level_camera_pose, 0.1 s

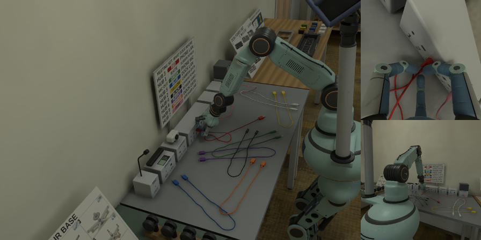R 11 1133 1593, -46 86 23, 6 -23 97, 15, tips 0 -16 133, 12 7 131, -14 8 133. Base. Camera 1977, -5 55 83, 100 9 0
R503783648454586523506477597015t500500500i500500500m500500500 B500500500

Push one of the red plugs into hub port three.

R503782648454586523506477597029t500495500i512507504m496502501
